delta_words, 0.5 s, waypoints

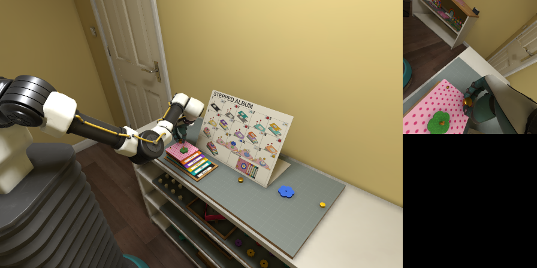R -156 674 968, 1 100 -1, -75 1 67, 12, tips 14 33 123, 25 60 126, 6 60 125, -9 40 62, -21 39 56. Base. Camera 1558, -5 56 83, 100 8 0

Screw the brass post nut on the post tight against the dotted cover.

R left 2 up 1 tipaway 1 cw 52 close 12t504523491i496487495m500489495r500500496l500501496 B500500500
